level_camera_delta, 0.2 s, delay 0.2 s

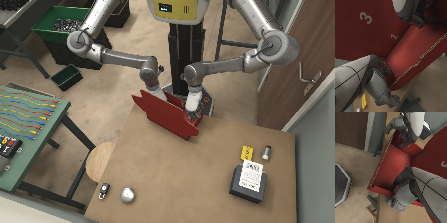R -122 918 629, -32 93 21, 61 37 -70, 3, tips 17 38 132, 18 64 132, 7 49 68, -11 47 60. L 85 910 555, 40 92 -2, 47 -19 86, 44, tips 12 -10 134, 17 -92 136, 7 -47 80, -11 -44 71. Base. Camera 1808, -6 84 53, 100 7 0

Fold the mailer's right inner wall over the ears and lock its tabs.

R503505497494500491497t501523490i501492497m500499500r500500500 L504515502506500498502t500500500i498496500m500500500r498499502 B500500500
